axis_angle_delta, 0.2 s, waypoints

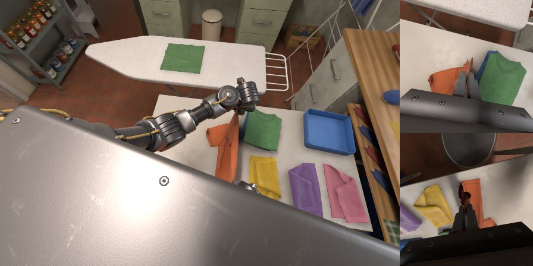R 228 -61 940, 20 5 -98, -22 98 1, 6. L 595 21 940, 33 8 -94, 22 -97 0, 6. Base. Camera 108 21 1620, 41 16 -90, 36 -93 0

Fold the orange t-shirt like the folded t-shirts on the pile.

right position: 0.0 0.1 0.0; rotation: -0.99 -0.15 0.01 0.1; gripper: 0.7
left position: 0.0 0.1 0.0; rotation: -0.99 -0.10 -0.04 0.1; gripper: 0.8
base: 0.0 0.0 0.0
